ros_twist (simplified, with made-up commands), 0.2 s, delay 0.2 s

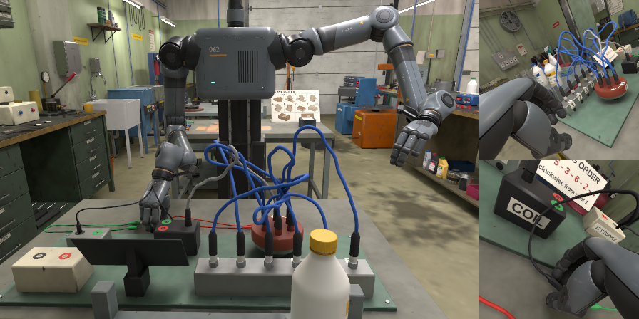R 440 -206 19, 4 -1 -100, 97 -24 4, 22, tips 16 27 124, 25 66 124, 6 66 125, -13 41 67. L 420 470 222, 17 -39 -91, -82 45 -35, 24, tips 16 -27 124, 25 -67 125, 6 -67 125, -13 -41 66. Base. Camera 1281 106 473, -96 -8 -28, -8 100 -1

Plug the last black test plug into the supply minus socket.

right_twist: {linear: {x: 0.002, y: 0.002, z: -0.016}, angular: {x: 0.00, y: 0.01, z: 0.00}}
right_gripper: {position: 0.022}
right_thumb: {thumb_x: 0.000, thumb_y: 0.000, thumb_z: 0.000}
right_index: {index_x: 0.000, index_y: 0.000, index_z: 0.000}
right_middle: {middle_x: 0.000, middle_y: 0.000, middle_z: 0.000}
right_ring: {ring_x: 0.000, ring_y: 0.000, ring_z: 0.000}
left_twist: {linear: {x: 0.000, y: 0.000, z: 0.000}, angular: {x: 0.00, y: 0.00, z: 0.00}}
left_gripper: {position: 0.024}
left_thumb: {thumb_x: 0.000, thumb_y: 0.000, thumb_z: 0.000}
left_index: {index_x: 0.000, index_y: 0.000, index_z: 0.000}
left_middle: {middle_x: 0.000, middle_y: 0.000, middle_z: 0.000}
left_ring: {ring_x: 0.000, ring_y: 0.000, ring_z: 0.000}
cmd_vel: {linear: {x: 0.000, y: 0.000}, angular: {z: 0.00}}
